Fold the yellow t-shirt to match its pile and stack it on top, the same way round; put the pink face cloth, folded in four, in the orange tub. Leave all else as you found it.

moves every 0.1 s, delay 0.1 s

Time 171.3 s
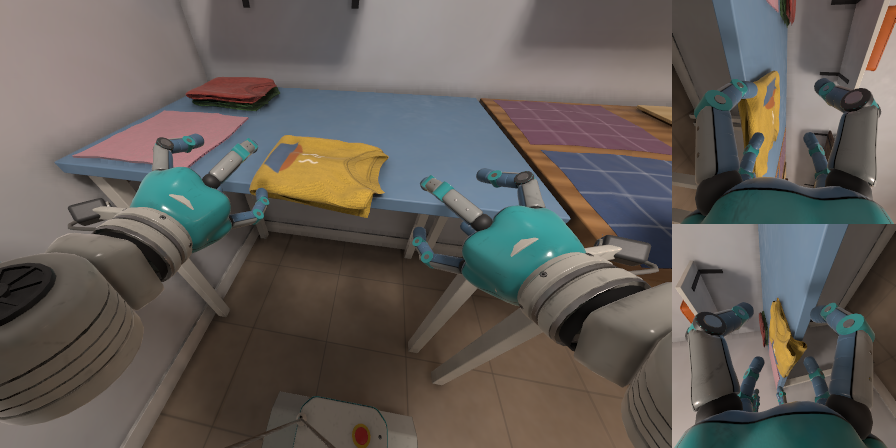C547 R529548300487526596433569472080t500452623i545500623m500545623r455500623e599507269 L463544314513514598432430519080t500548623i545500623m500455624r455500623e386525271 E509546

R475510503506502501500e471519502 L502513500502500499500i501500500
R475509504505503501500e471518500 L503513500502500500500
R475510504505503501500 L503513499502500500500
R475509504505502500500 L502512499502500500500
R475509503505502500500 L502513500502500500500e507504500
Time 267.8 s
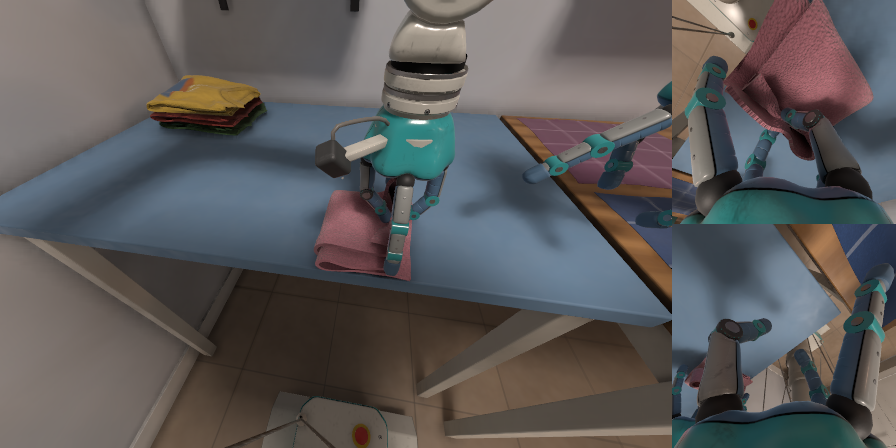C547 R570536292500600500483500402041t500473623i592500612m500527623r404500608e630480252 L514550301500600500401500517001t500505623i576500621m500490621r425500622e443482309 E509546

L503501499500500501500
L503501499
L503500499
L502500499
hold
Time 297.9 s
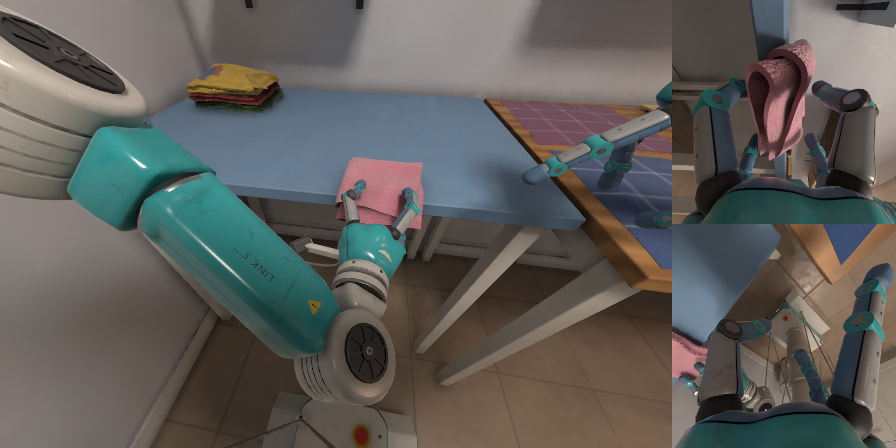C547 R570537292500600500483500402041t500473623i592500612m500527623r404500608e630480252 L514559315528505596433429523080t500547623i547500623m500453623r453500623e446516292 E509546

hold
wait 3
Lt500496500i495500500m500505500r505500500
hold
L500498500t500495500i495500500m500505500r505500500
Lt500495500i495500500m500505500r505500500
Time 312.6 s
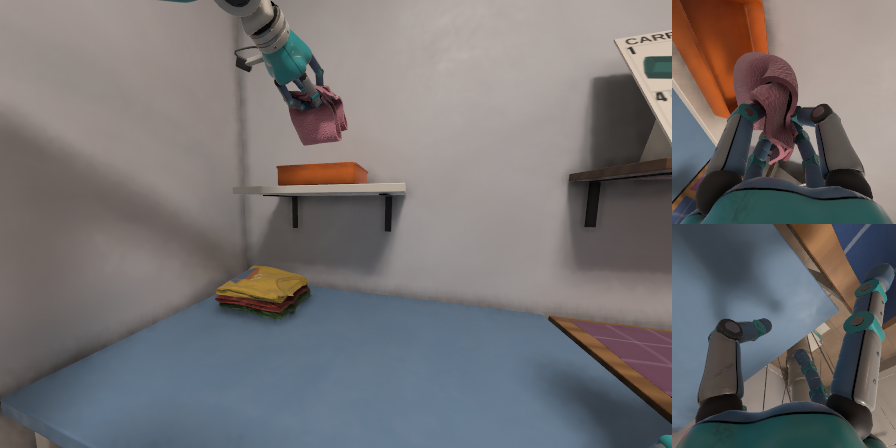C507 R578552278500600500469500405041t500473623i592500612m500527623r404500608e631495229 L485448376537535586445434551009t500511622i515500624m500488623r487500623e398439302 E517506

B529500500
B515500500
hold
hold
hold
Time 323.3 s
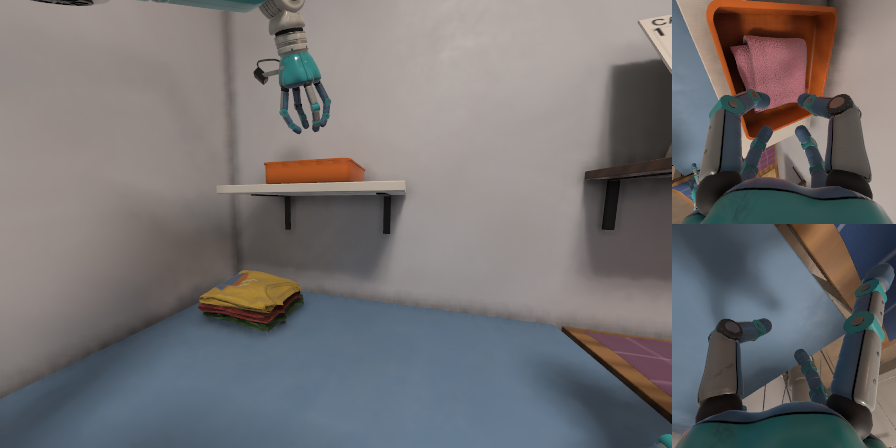C506 R578551279500600500469500405041t500473623i592500612m500527623r404500608e631495230 L483458380517586548455464581044t500529623i529500623m500471623r472500623e423438308 E517506

L497499478503501499500
L497500474503501499500
L498500471504501498500e474494491
L498501468505501498500
L498502466505501498500
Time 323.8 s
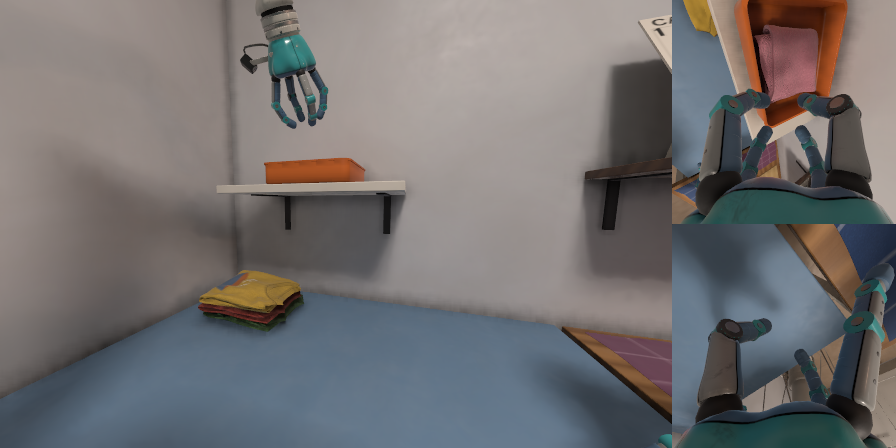C506 R578551279500600500469500405041t500473623i592500612m500527623r404500608e632495230 L482459366521581554455459579044t500529623i529500623m500471623r472500623e409436304 E517506

L499503468505501497500
L500505471505501498500
L502508474505501498500
L503513477504500498500
L504522479504499498500
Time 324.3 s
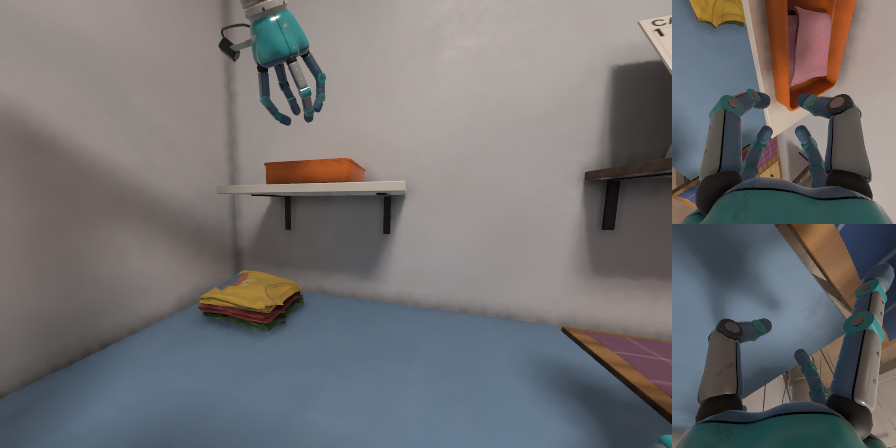C506 R578551279500600500469500405041t500473623i592500612m500527623r404500608e632495230 L482464352525575562454453575044t500529623i529500623m500471623r472500623e400436301 E517506

L505530481504499499500e495503500
L505536483504499499500
L505538485504499498500
L503540488504499498500
L503539491504499499500
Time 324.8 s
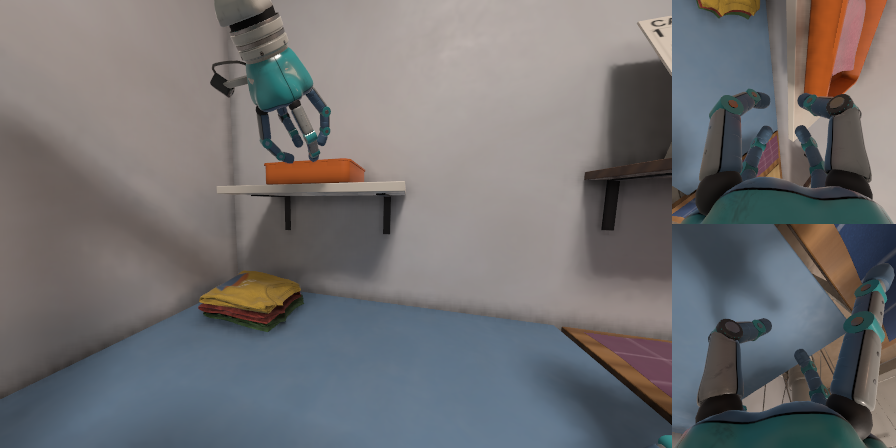C506 R578551279500600500469500405041t500473623i592500612m500527623r404500608e632495230 L485483343526569568451449570044t500529623i529500623m500471623r472500623e399440303 E517506

L502538495504498499500
L501537500504496498500
L500538503505496498500e511518513
L499540504505496499500e512521514
L500540505505496499500e513525515
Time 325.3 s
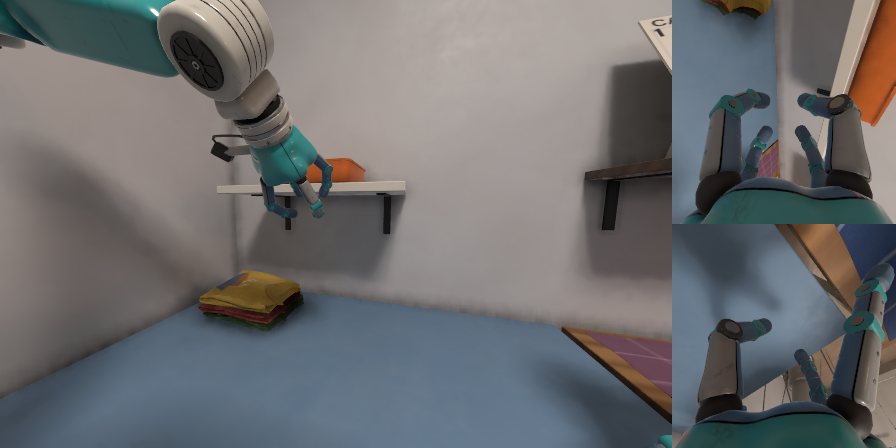C506 R578551279500600500469500405041t500473623i592500612m500527623r404500608e632495230 L485505344523562575445444563044t500529623i529500623m500471623r472500623e404450310 E517506

L499538508506495498500e514526514
L499534509506495498500
L499529510505495499500
L497523512505495499500
L495517515505495499500
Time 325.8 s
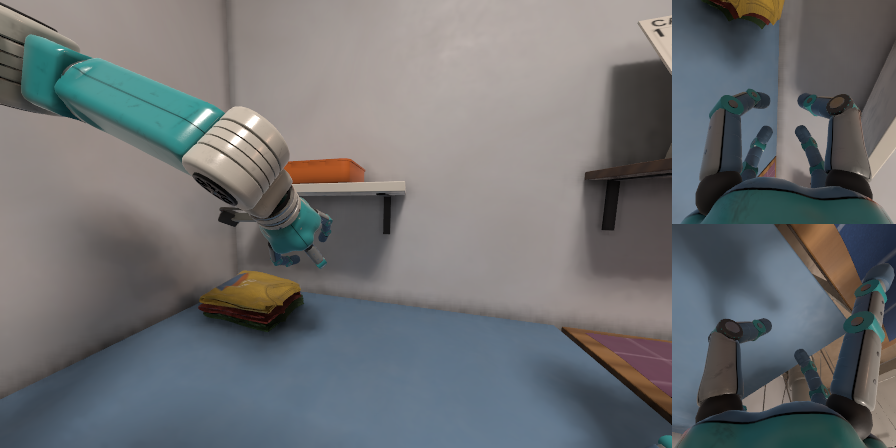C506 R578551279500600500469500405041t500473623i592500612m500527623r404500608e631495230 L485523349517553583439440551044t500529623i529500623m500471623r472500623e410464316 E517506

L490514520504494499500
L486511525503494499500
L481509530503494500500
L478508533504494500500
L477507533504494499500
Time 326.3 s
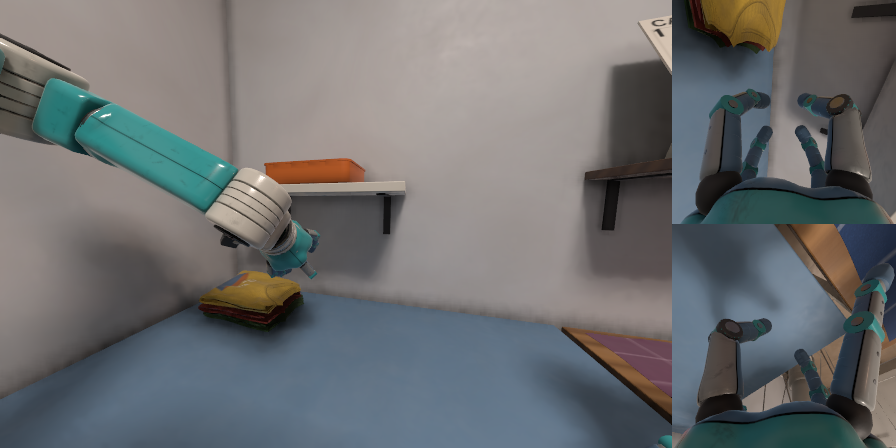C506 R578551279500600500469500405041t500473623i592500612m500527623r404500608e632495230 L476530364508547588433437540044t500529623i529500623m500471623r472500623e408470317 E517506

L476507531504494499500
L476505529503495500500e492503498
L476505526502496500500
L476504525502497500500
L475506524501497500500
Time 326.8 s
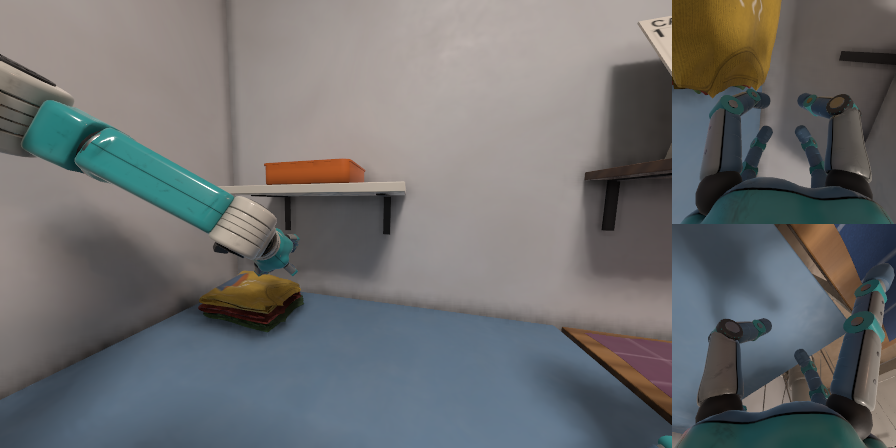C506 R578552279500600500469500405041t500473623i592500612m500527623r404500608e631495230 L463534380501543590429436531044t500529623i529500623m500471623r472500623e403473316 E517506

L475505523501497500500
L476503521501497500500
L478502518501497500500
L480502516501498500500
L483501513501498500500
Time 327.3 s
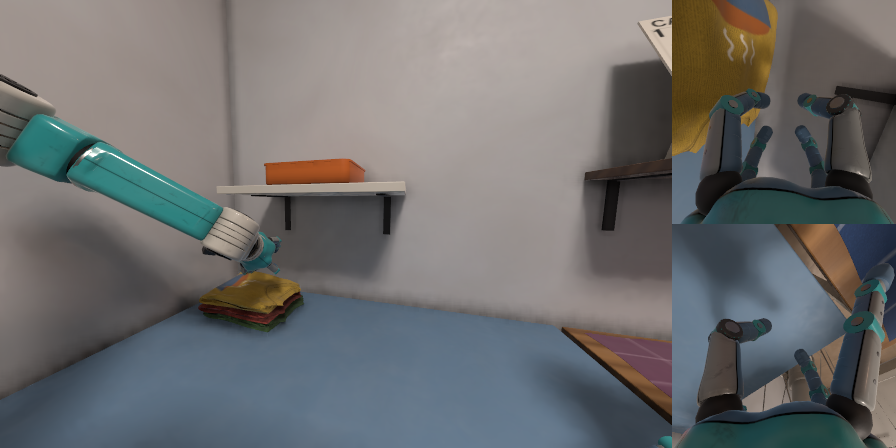C506 R578552279500600500469500405041t500473623i592500612m500527623r404500608e632495230 L451537392496541591428436526044t500529623i529500623m500471623r472500623e399475314 E517506

L485500510e498499499
L488499507500499500500
L491499505500499500500
L495499502
hold
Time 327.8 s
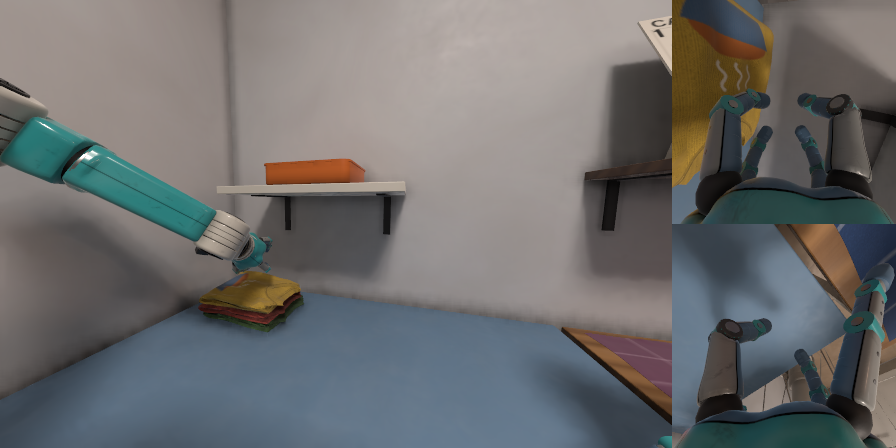C506 R578552279500600500469500405041t500473623i592500612m500527623r404500608e632495230 L445537396494541591428435524044t500529623i529500623m500471623r472500623e397475314 E517506

hold
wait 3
L501499500
hold
hold
hold
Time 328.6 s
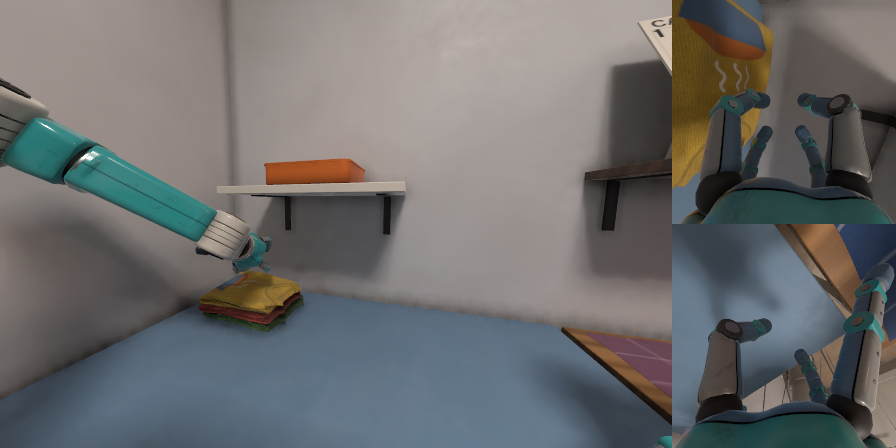C506 R578552279500600500469500405041t500473623i592500612m500527623r404500608e631495230 L445537396494541591428435524044t500529623i529500623m500471623r472500623e398475314 E517506

L498498503
L495498509500501500500
L494499514499503500500
L492500517498504500500
L492500518498504500500
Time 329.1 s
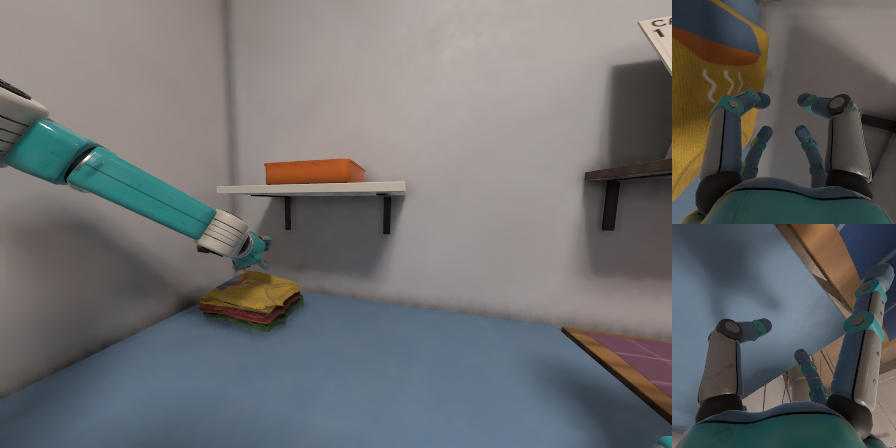C506 R578552279500600500469500405041t500473623i592500612m500527623r404500608e631495230 L443538401497542591428436527044t500529623i529500623m500471623r472500623e398476314 E517506

L493500517499504500500
L494501516499504500500
L495502515498504500500
L496503514498504500500
L496504513498505500500
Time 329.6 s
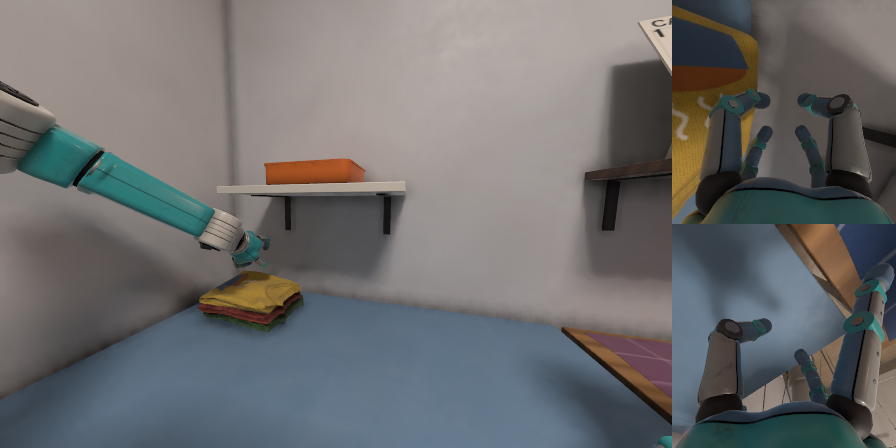C506 R578552279500600500469500405041t500473623i592500612m500527623r404500608e632495230 L440540411504545589431437535044t500529623i529500623m500471623r472500623e399478315 E517506

L496507513497506500500
L497509511497506500500
L499509508498505500500
L499506506499503500500
hold
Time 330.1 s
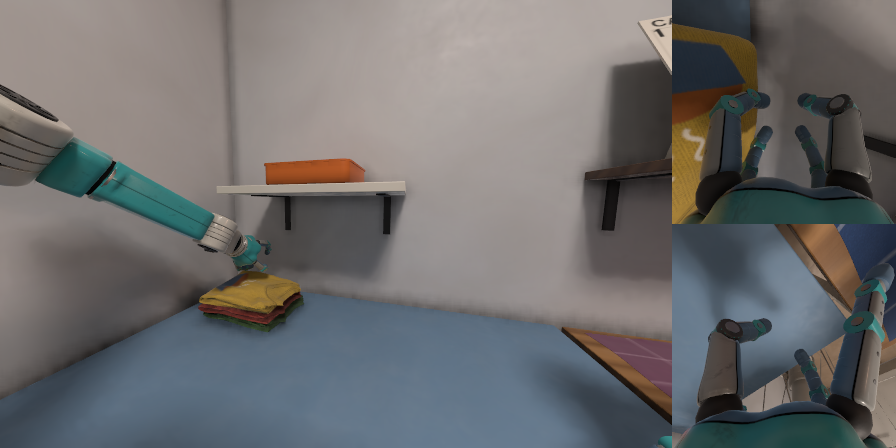C506 R578552279500600500469500405041t500473623i592500612m500527623r404500608e631495230 L439544417512549586435439544044t500529623i529500623m500471623r472500623e402480316 E517506

L499499500
L499498499500500500500
hold
hold
L500501499
L500504499
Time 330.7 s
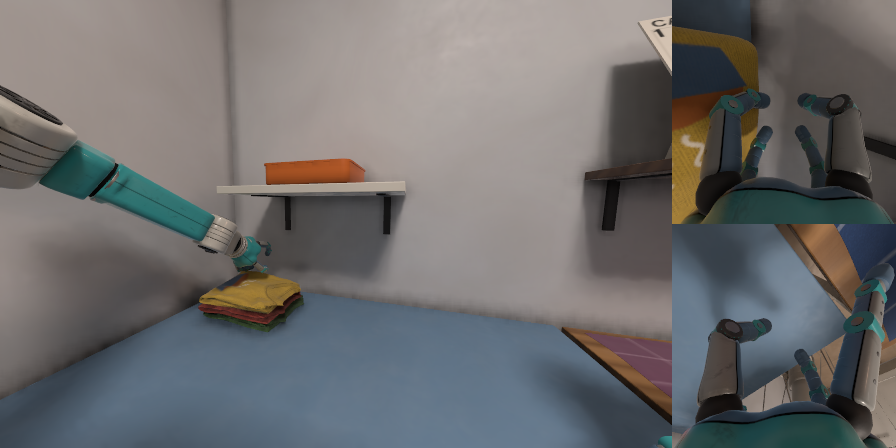C506 R578552279500600500469500405041t500473623i592500612m500527623r404500608e631495230 L439545417512549586435439545044t500529623i529500623m500471623r472500623e403481316 E517506

L500505500
L500504500
L500504499
L500504498
L500504499
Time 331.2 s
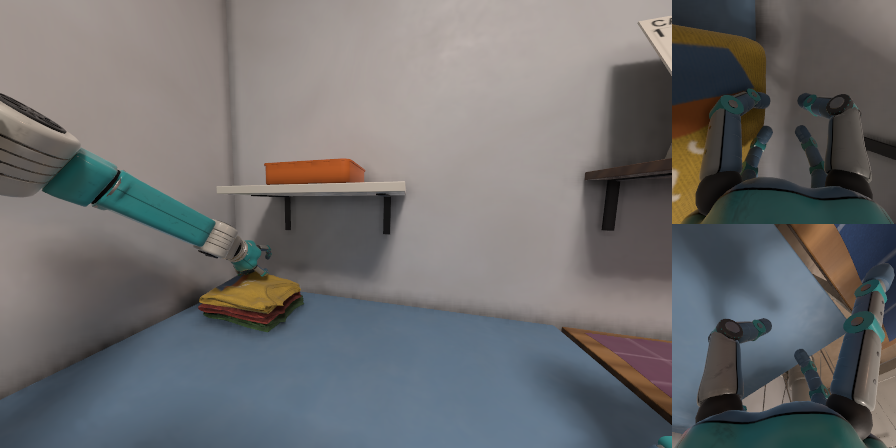C506 R578552279500600500469500405041t500473623i592500612m500527623r404500608e631495230 L439548417512550586435439545044t500529623i529500623m500471623r472500623e403484316 E517506

L500504499
L499504499
L499504499
L500504500
L500504500
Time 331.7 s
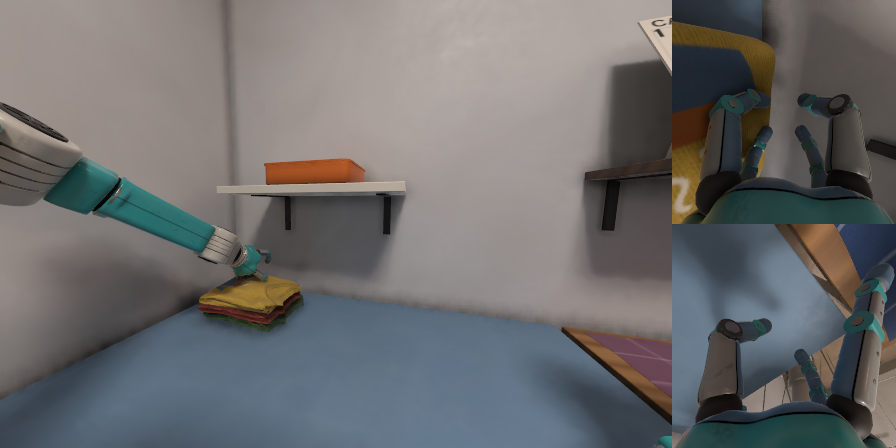C506 R578552279500600500469500405041t500473623i592500612m500527623r404500608e632495230 L439551417512550586435439545044t500529623i529500623m500471623r472500623e404487316 E517506

L500504499
L500504499
L500502499
L500500499
hold
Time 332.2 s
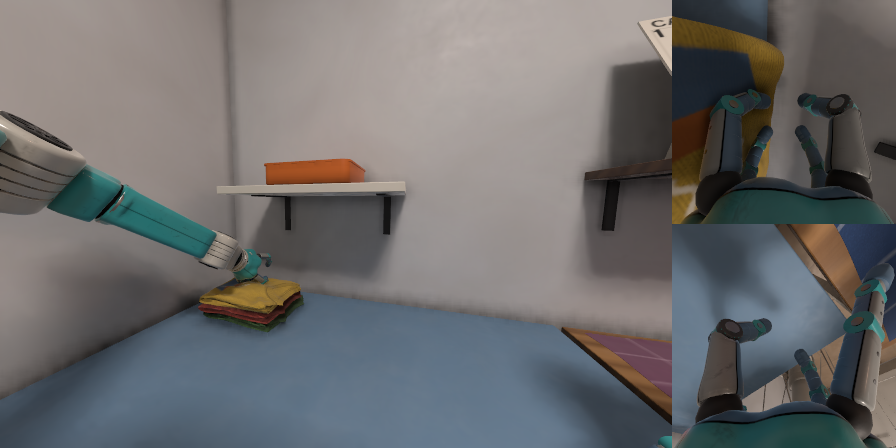C506 R578552279500600500469500405041t500473623i592500612m500527623r404500608e631495230 L439554417512549586435439545044t500529623i528500623m500472623r472500623e405489316 E517506

Li501500501
Lt500504500i506500501m500495501r495500500
L500495499t500513500i516500501m500484501r487500500
L500491499t500521500i528500499m500472499r479500500
L499486499t500525500i538500497m500462497r474500500
L499483498500499500500t500528500i545500492m500457492r472500500
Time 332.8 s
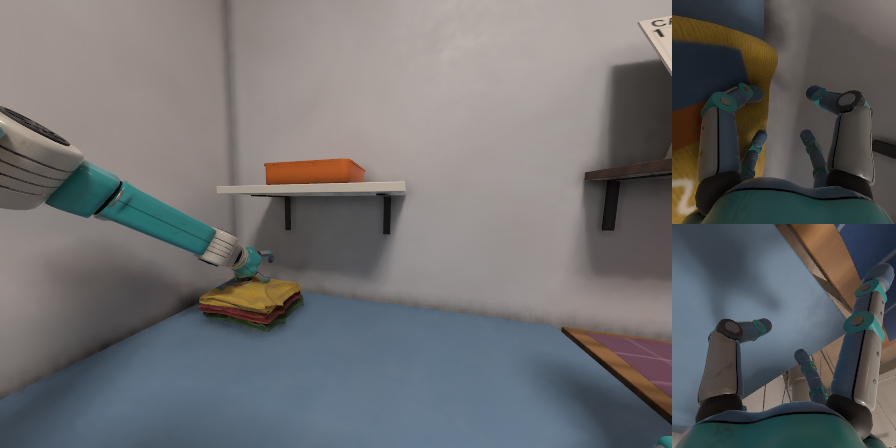C506 R578552279500600500469500405041t500473623i592500612m500527623r404500608e631495230 L439551417512550586435439545085t500548623i549500624m500450623r454500624e404486316 E517506

L500480496t500522500i542500489m500460489r476500500
L500479495501499500500t500514500i533500486m500479495r482500499
L502478492t500506500i510500497m500500503
Re500501500 L504479488501498499500t500505499i490500506m500511507e493483497
L508481483502498499500t500503500i482500511m500512507e493485497
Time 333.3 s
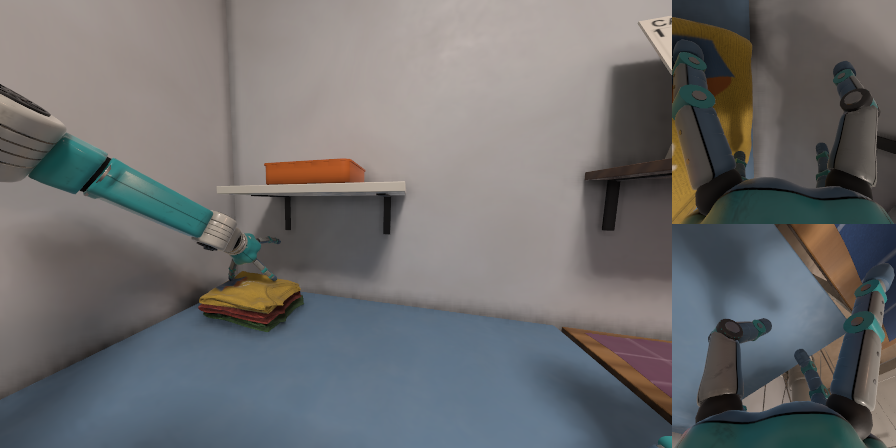C506 R578551279500600500469500405041t500473623i592500612m500527623r404500608e632495230 L440540414510548587434438542126t500571624i589500615m500420620r427500623e400477315 E517506

L512483479502498500500
L514485475501498500500i491500504
L516487473501498500500t500499500
L516489474m500501500
L516490475
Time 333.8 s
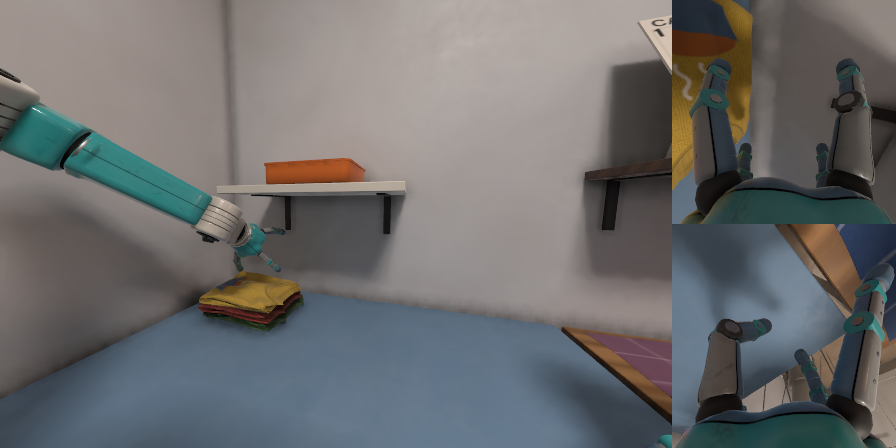C506 R578551279500600500469500405041t500473623i592500612m500527623r404500608e631495230 L448533401508546588432437539126t500573624i573500623m500427624r427500623e396471313 E517506

L516492476
L516493477500501500500
L517494478499502500500
L518494478499503500500
L518494477499503500500
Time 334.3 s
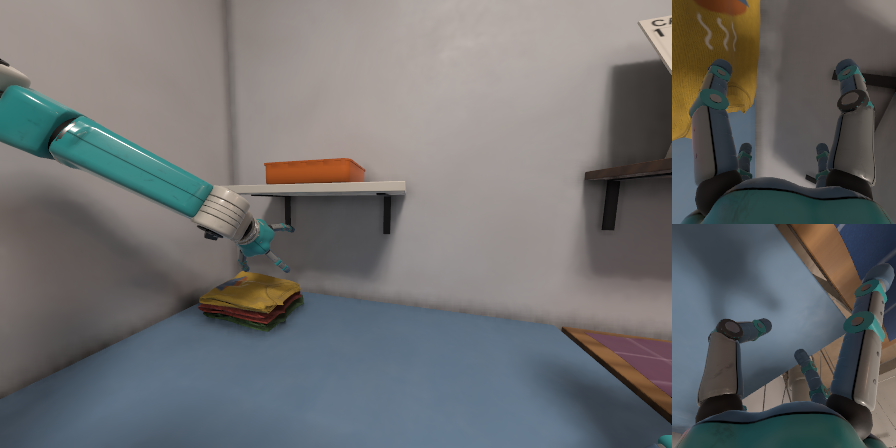C506 R578551279500600500469500405041t500473623i592500612m500527623r404500608e632495230 L457530388510547588433438541126t500573623i572500623m500428623r427500623e396468312 E517506

L518495477499502500500
L519495477499502500500e507493502
L519496477499502500500
L518496476499502500500
L516496476499502500500
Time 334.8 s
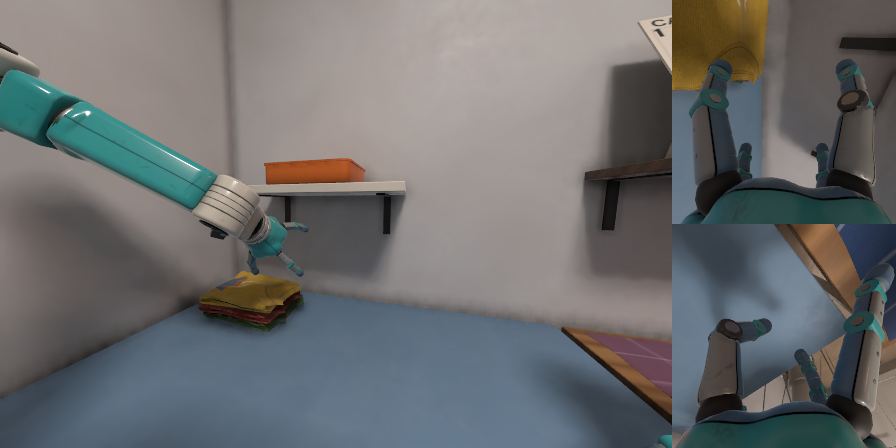C506 R578551279500600500469500405041t500473623i592500612m500527623r404500608e631495230 L467528376513549586435439545126t500573623i572500623m500428623r427500623e399466313 E517506

L515496476499502500500
L515497476498503501500
L514497475498504501500
L513497475497504501500
L512497474497505501500
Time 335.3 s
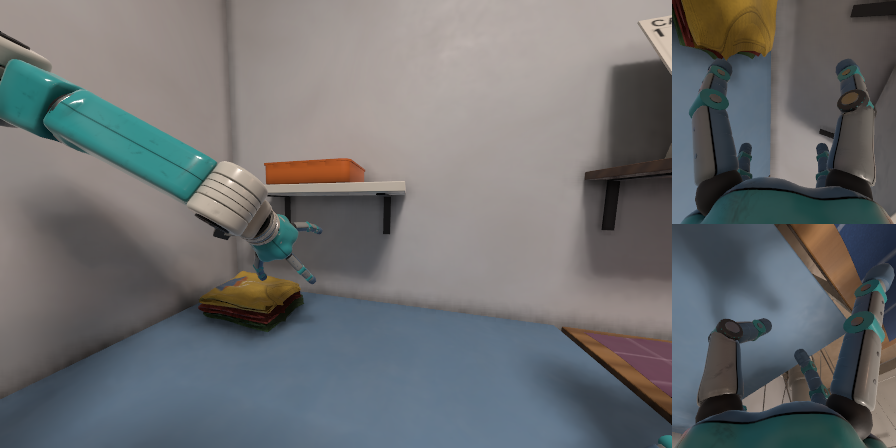C506 R578551279500600500469500405041t500473623i592500612m500527623r404500608e632495230 L475527363518552584439440551126t500573623i572500623m500428623r427500623e402464314 E517506

L512497474497505501500
L511497474497505501500
L511497473497505501500e506494501
L510497472497505501500e506494501
L509498473497505500500e507494500
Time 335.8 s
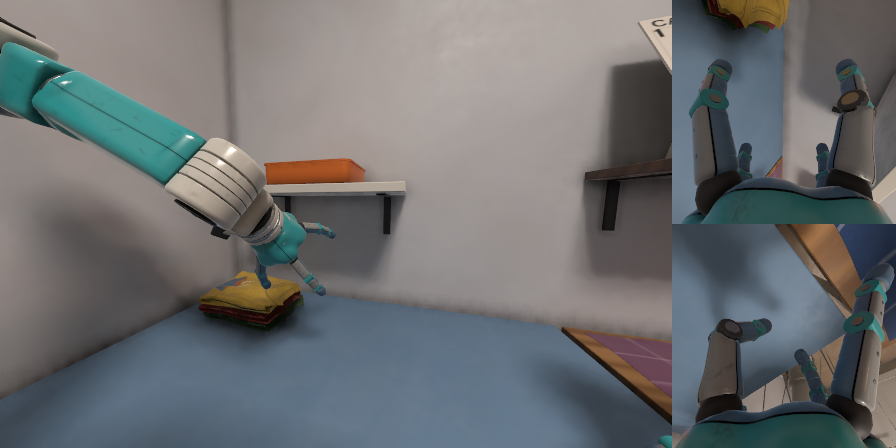C506 R578552279500600500469500405041t500473623i592500612m500527623r404500608e631495230 L481527348524557578445441560126t500573623i572500623m500428623r427500623e405462314 E517506

L507498475497504500500e506495500
L506497477497504501500e503499501
L505498481498503501500e505498501
L504499484498503501500e504499501
L503499487e503500501
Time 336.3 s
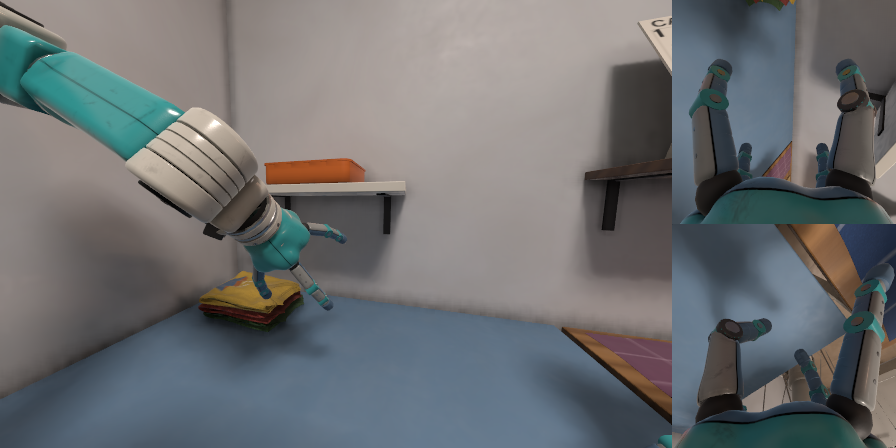C506 R578551278500600500469500405041t500473623i592500612m500527623r404500608e631495230 L485526337529561574450444566126t500573623i572500623m500428623r427500623e407460315 E517506

L502498491499501500500
L501499495
hold
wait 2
Rt500491500m500509500 L502500498499501500500
R500498499t500482500m500518500 L504501497498501501500
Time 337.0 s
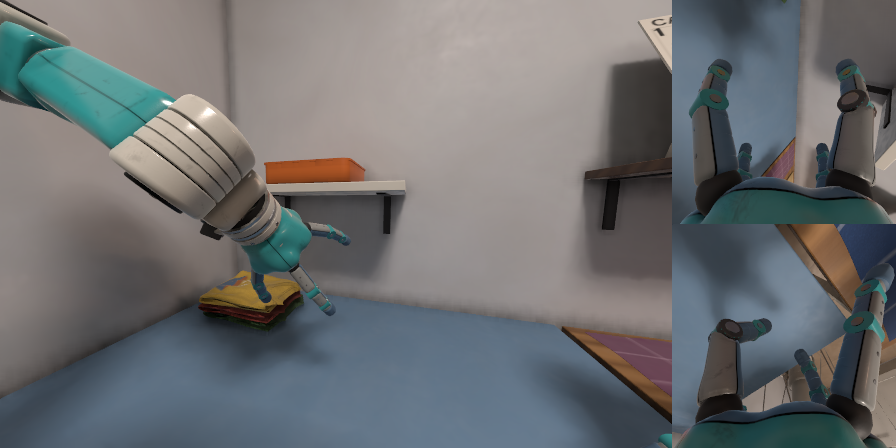C506 R578551279500600500469500405041t500473623i592500612m500527623r404500608e632495230 L485526334530562573451445567126t500573623i572500623m500428623r427500623e408460315 E517506

Rt500475500m500525500 L507502495497500502500
R500497499t500473500m500528500 L510502493496500502500
R500496499t500472500m500529500 L512503493494501502500
Rt500478500m500521500 L513505492493501503500
R499497500m500515499 L514505492494501503500
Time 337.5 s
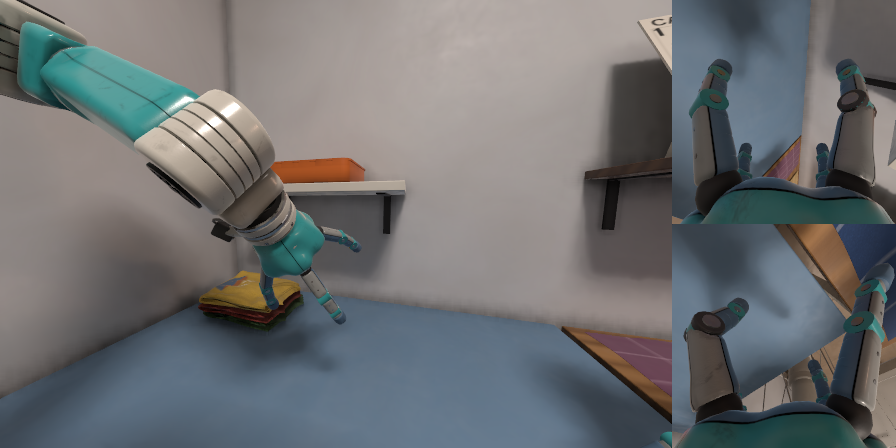C506 R578550278500600500469500405105t500440624i592500612m500558624r404500608e632494230 L490528332529568568453448572126t500573623i572500623m500428623r427500623e413459316 E517506

R500496500 L514505491494501503500
L514505492493501503500
R500496499 L514504492493501503500
L513504492494501503500
R500497499 L513505491494501502500
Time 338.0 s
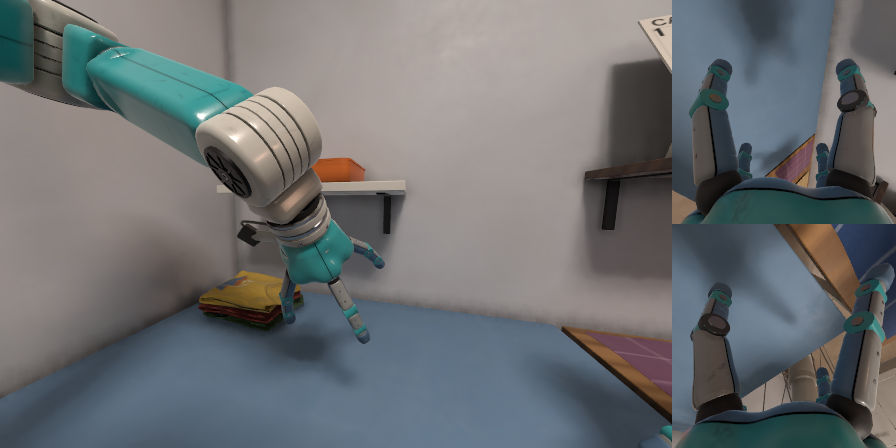C506 R578549279500600500469500405126t500427623i592500612m500573623r404500608e632493230 L498532327525578557458455579126t500573623i572500623m500428623r427500623e423459317 E517506

R499496499 L514505491494501502500
R499496500 L514505492493501503500
R500497500 L514505492493501503500
R500497499 L513505492494501503500
R500496499 L513505492494501503500e515500500
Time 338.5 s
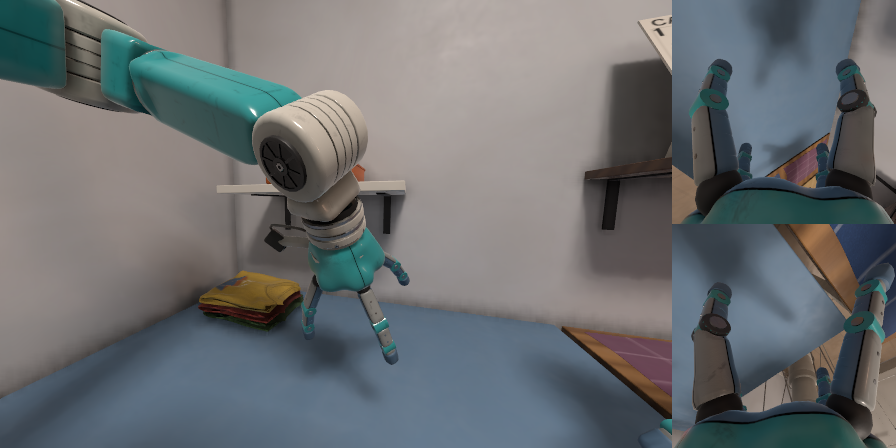C506 R578548279500600500469500405126t500427623i592500612m500573623r404500608e632493230 L506536322522586547461463585126t500573623i572500623m500428623r427500623e432461318 E517506

R500496499 L514505491494501503500
R500497499 L514505491494501503500
R499497499 L513505492493501503500
R499496500 L512504493494501502500
L511504493495501502500
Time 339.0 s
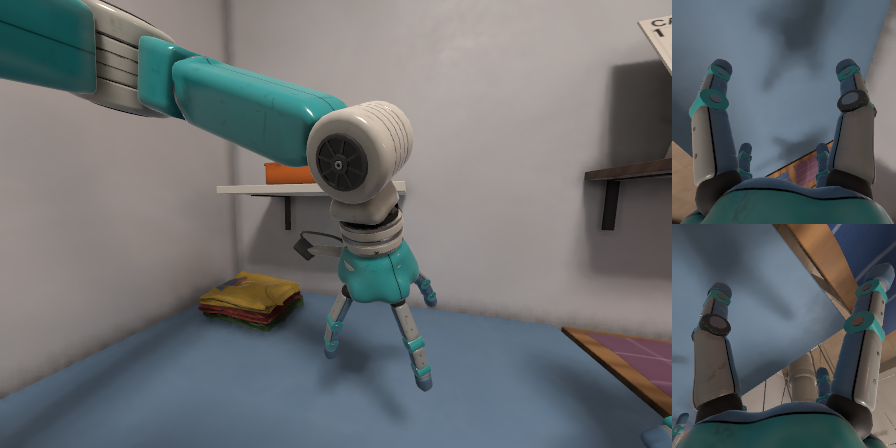C506 R578547278500600500469500405126t500427623i592500612m500573623r404500608e632492230 L513540318517592536465472589126t500573623i572500623m500428623r427500623e440463317 E517506

R500498499 L508503495496501502500
R500498499 L505501496
L502499498499500500500
hold
L500499499
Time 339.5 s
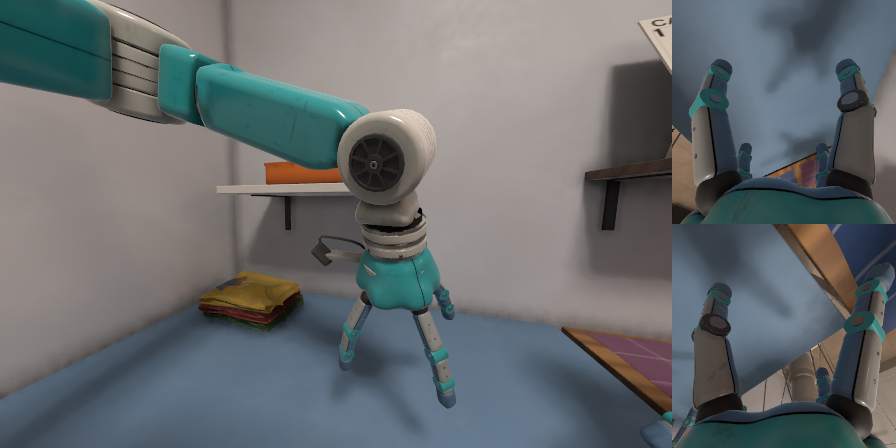C506 R578547279500600500469500405126t500427623i592500612m500573623r404500608e632492230 L516541316515594531466476591126t500573623i572500623m500428623r427500623e443464317 E517506

hold
hold
hold
hold
hold
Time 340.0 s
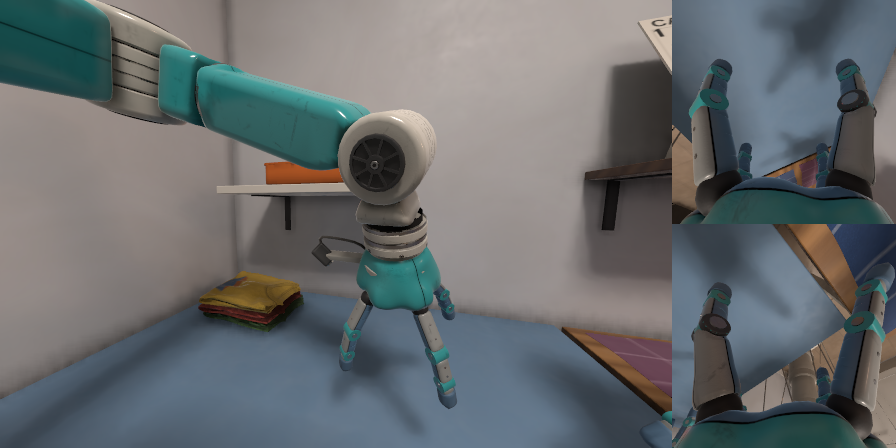C506 R578547279500600500469500405126t500427623i592500612m500573623r404500608e632492230 L516541316515594531466476591126t500573623i572500623m500428623r427500623e443464317 E517506

hold
Ri502500498
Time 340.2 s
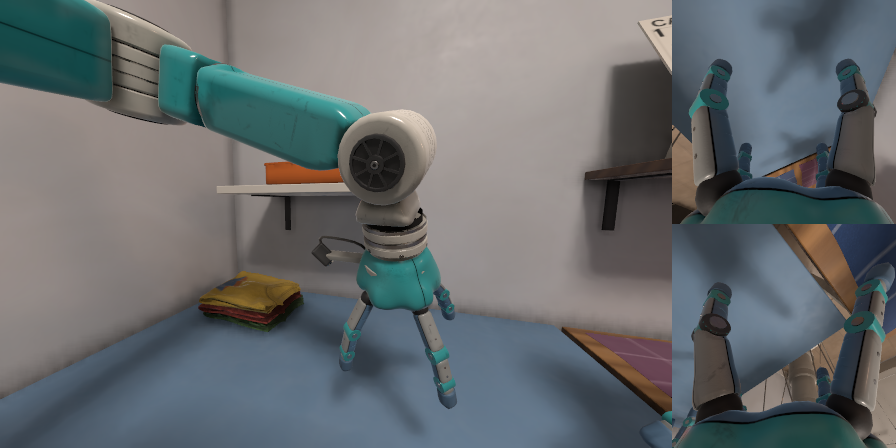C506 R578547279500600500469500405126t500427623i592500612m500573623r404500608e632492230 L516541316515594531466476591126t500573623i572500623m500428623r427500623e443464317 E517506

hold
hold
Ri502500498
done
